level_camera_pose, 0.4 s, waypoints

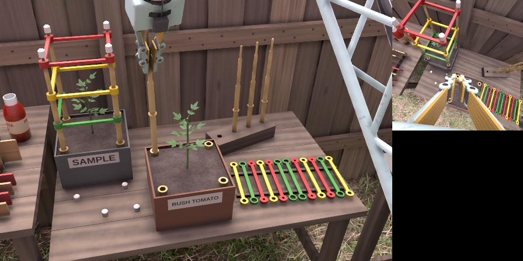R -123 488 998, -14 92 36, 92 -1 40, 11. Base. Camera 1000, 1 58 81, 100 -1 0
R469622500486592536592499540011 B500500500

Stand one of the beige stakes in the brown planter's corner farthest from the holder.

R478620468483593532588500547000
